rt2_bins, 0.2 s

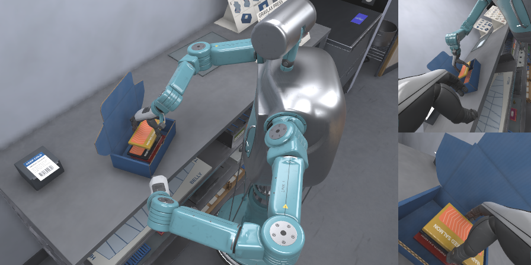R 533 31 100, -1 -4 -100, 98 -21 0, 86, tips 15 -1 125, 21 99 126, 4 99 125. L 408 352 163, 11 -23 -97, -35 90 -25, 45, tips 15 -16 125, 21 -77 125, 5 -77 125. Base. Camera 243 881 1040, 7 -68 -73, -99 -12 2

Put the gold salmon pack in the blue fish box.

0 132 127 105 129 126 128 67 128 128 128 128 128 128 128 128 128 128 128 128 128 128 128 135 128 128 128 128 128 128 128 128 128 128 128 128
